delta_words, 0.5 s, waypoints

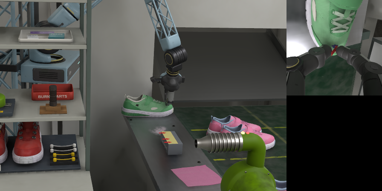R 151 717 2264, -6 89 44, -12 -45 89, 7, tips 0 -16 176, 30 124 157, 0 13 178, -30 125 157. Base. Camera 802, 1 30 96, 100 -4 0

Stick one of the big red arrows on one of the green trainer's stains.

R left 3 down 5 near 4 tipaway 4 open 1t500500500i500501499m500500500r500501500 B500500500
